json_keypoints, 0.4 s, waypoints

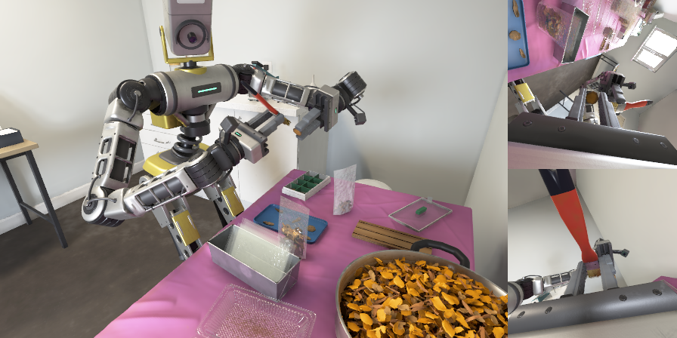R 429 -66 342, 16 92 36, 97 -7 -25, 25. L 458 9 293, -18 -89 -42, 20 -45 87, 23. Base. Camera 845 -591 520, -62 66 -42, 74 67 -4
{"right": {"points": [409.5, -176.4, 298.5, 407.4, -64.6, 347.3, 450.7, -67.9, 336.1]}, "left": {"points": [478.9, 115.8, 343.5, 461.8, -0.8, 312.0, 453.2, 18.7, 274.3]}, "base": [0.0, 0.0, 0.000]}

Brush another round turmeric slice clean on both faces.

{"right": {"points": [425.6, -172.4, 276.0, 428.2, -60.9, 323.6, 462.1, -63.5, 314.9]}, "left": {"points": [478.9, 115.8, 343.4, 461.7, -0.3, 311.2, 453.4, 18.4, 275.0]}, "base": [0.1, 0.0, 0.000]}
